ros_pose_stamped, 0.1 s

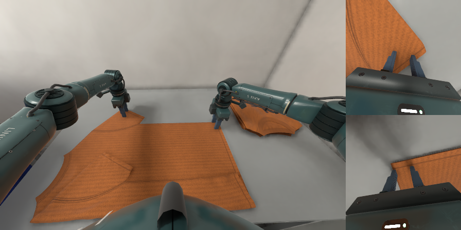R 559 -215 19, 0 0 -100, -100 -3 0, 35. L 648 265 19, 0 0 -100, 100 4 0, 37. Base. Head 0 42. Camera 113 0 481, 74 0 -67, 0 -100 0
right_pose: {position: {x: 0.5592, y: -0.2150, z: 0.0187}, orientation: {x: -0.718, y: 0.696, z: 0.001, w: 0.002}}
right_gripper: {position: 0.0353}
left_pose: {position: {x: 0.6477, y: 0.2655, z: 0.0187}, orientation: {x: 0.691, y: 0.723, z: 0.001, w: 0.001}}
left_gripper: {position: 0.0373}
base: {forward: 0.0000, left: 0.0000, turn_left: 0.000}
head: {pan: -0.001, tilt: 0.735}

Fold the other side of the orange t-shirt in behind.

right_pose: {position: {x: 0.5592, y: -0.2151, z: 0.0121}, orientation: {x: -0.718, y: 0.696, z: 0.001, w: 0.002}}
left_pose: {position: {x: 0.6491, y: 0.2661, z: 0.0128}, orientation: {x: 0.691, y: 0.722, z: 0.002, w: 0.001}}
